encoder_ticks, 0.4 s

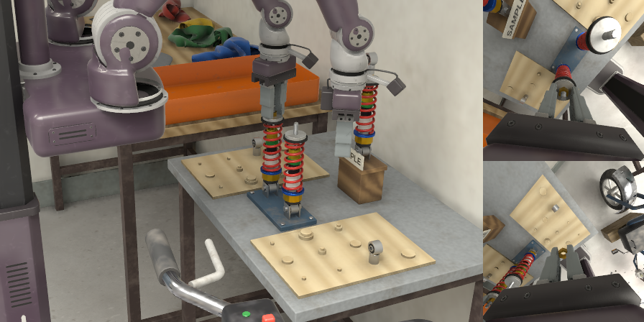R joints 10 32 20 99 0 29 -159, 447 -257 256, 0 0 -100, -52 -85 0, 16. L joints -19 34 33 83 0 30 132, 454 52 217, 0 0 -100, -92 -39 0, 27. Torso joints 798. Base. Camera -260 -1369 840, 37 82 -43, 91 -40 1
2161,2409,2273,3179,2049,2377,242,16,1830,2431,2424,2989,2049,2395,3555,27,798,0,0,2048

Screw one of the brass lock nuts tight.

2161,2409,2273,3179,2049,2377,242,0,1829,2427,2427,2993,2044,2388,3561,0,798,0,0,2048
